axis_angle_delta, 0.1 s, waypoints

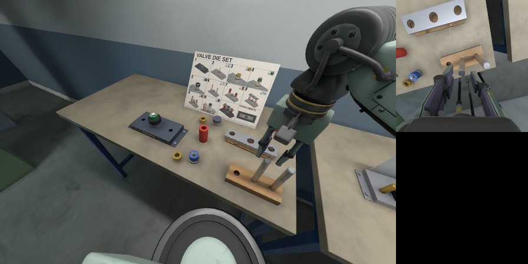R 465 -143 184, 0 0 -100, -58 -82 0, 37. Base. Head 10 46. Camera 235 14 471, 69 12 -72, 17 -99 0

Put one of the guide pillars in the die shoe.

position: 0.0 0.0 -2.9; gripper: 3.7
base: 0.0 0.0 0.0
head: 0.7 -0.4
